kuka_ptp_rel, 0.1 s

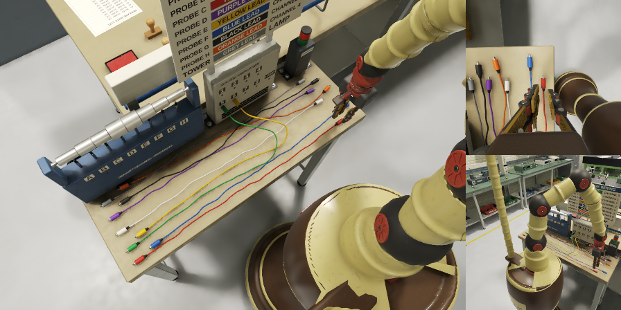R joints 38 8 43 107 -6 20 57, 368 -281 69, 0 -5 -100, -100 -2 0, 19. Torso joints 255. Camera 146 345 986, 32 -25 -92, -58 -81 2

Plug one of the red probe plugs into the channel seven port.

; hold
